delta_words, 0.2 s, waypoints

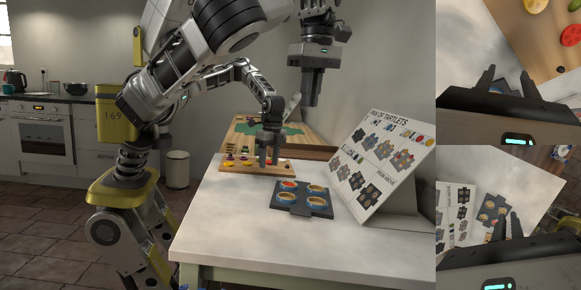R 207 49 623, 0 100 0, -90 0 -44, 12. L 197 301 940, 0 100 -1, 80 0 60, 54. Base. Camera 362, 1 25 97, 100 -5 0

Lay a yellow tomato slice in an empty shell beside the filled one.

R right 0 tipaway 0 L left 24 up 1 away 45 ccw 8 B500500500
